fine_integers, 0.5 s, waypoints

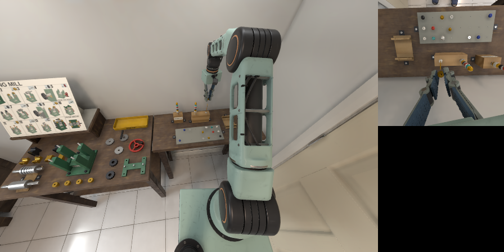R 640 0 208, 0 0 -100, -34 94 0, 15. Base. Camera -5 134 734, 62 -1 -79, -2 -100 0
64001,-38,20823,-5454,30894,-10,1457,0,0,0

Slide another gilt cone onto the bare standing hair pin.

63785,-132,15264,-5453,30880,1,1074,22,2,1
